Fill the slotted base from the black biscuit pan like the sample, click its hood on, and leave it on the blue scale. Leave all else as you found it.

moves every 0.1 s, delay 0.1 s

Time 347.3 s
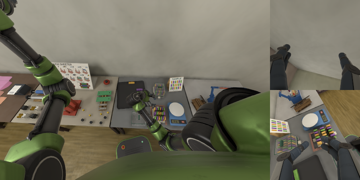C557 R539668331567574495474517405032t500475646i512524647m488523647e552656256 L376511378461472588478595521126t500575645i512426647m488426647e407594311 E486557

R501473499e499473501 L501473498e500474500
R501474499e499473501 L501473499e500474500
R501473499e499473501 L501473499e500474500
R501473499e499473501 L501472499e500473500
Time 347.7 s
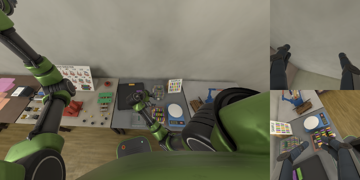C556 R538667333567574496476517404032t500475646i512524647m488523647e552655257 L374510377460472587478595521126t500575645i512426647m488426647e406594311 E486557

R501473499e499473501 L501472498e500474500
R501473499e499473501 L501472498e500473500
R501473499e499473501 L501472498e500474500
R501473499e499473501 L501473498e501474500
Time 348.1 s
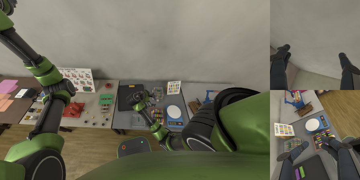C557 R538668331567574496476517404032t500475646i512524647m488523647e552656255 L373511374460472587478595521126t500575645i512426647m488426647e406595308 E486557

R501476499e500473500 L502476499e501477499
R500481499e500475500 L502481499e502482498
R500488499e500482500 L502487499e502488498
hold
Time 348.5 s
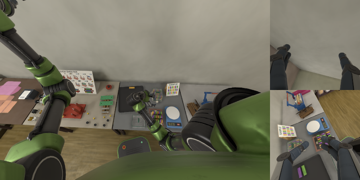C557 R537668332567574495475517405032t500475646i512524647m488523647e550655256 L373511377461472588478595521126t500575645i512426647m488426647e405595311 E486557

R501497499
hold
hold
L501498498
hold
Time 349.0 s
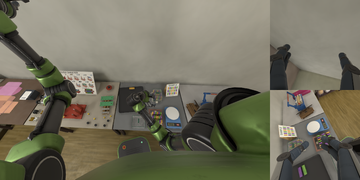C557 R539668332567574496475517405032t500475646i512524647m488523647e553654256 L375511378461472588478595521126t500575645i512426647m488426647e407595311 E486557

hold
B496499500
B486496500
B472491500
B459487500
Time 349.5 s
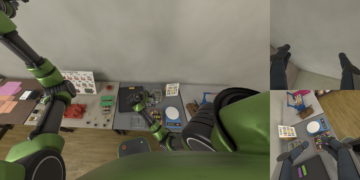C557 R539669331567574495475517405032t500475646i512524647m488523647e554654254 L375512377461472588478595521126t500575645i512426647m488426647e408595309 E486557

B450485499
B443483499
B439482499
B439482500
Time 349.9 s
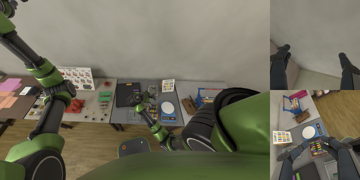C557 R538673323567574496475517405032t500475646i512524647m488523647e552660247 L374516368461471587478595521126t500575645i512426647m488426647e406600302 E486557

B442483500
B449484500
B457487499
B468490499
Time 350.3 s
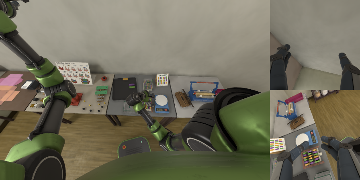C557 R541672329567574496475517405032t500475646i512524647m488523647e554658254 L377514374461471588478595521126t500575645i512426647m488426647e409598308 E486557

B480494500
hold
hold
hold
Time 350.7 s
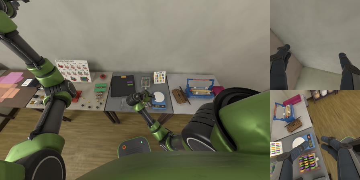C557 R536670328567574496475517405032t500475646i512524647m488523647e549656253 L372512372461471587478595521126t500575645i512426647m488426647e403597308 E486557

hold
hold
hold
hold
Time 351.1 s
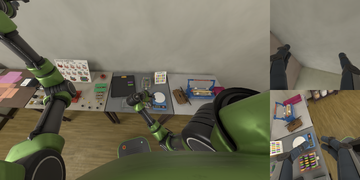C557 R538669332567574495475517405032t500475646i512524647m488523647e552655255 L373513378461472588478595521126t500575645i512426647m488426647e406595310 E486557

hold
hold
hold
hold
